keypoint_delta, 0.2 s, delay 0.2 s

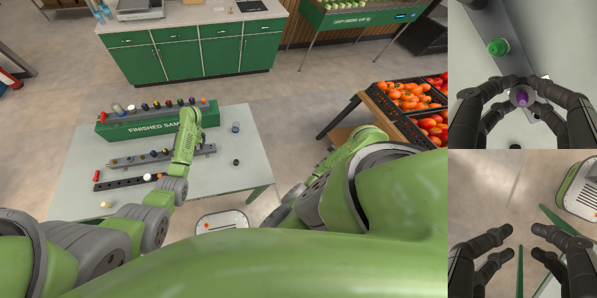R 478 673 262, 0 100 0, -81 0 -58, 22, tips 18 -19 146, 18 19 147, -18 19 146, -18 -19 146. L -142 742 418, 0 100 0, 28 0 96, 10, tips 19 13 146, 18 -13 146, -18 -14 146, -18 14 145. Base. Head -10 62. Camera 1643, 0 88 47, 100 0 0

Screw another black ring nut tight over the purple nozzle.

R500500500496500497503500502t500500500i500499500m500500500r500500500 L500501500510501479489501522t499494498i501506498m501507497r501493497 B500500500 E500500
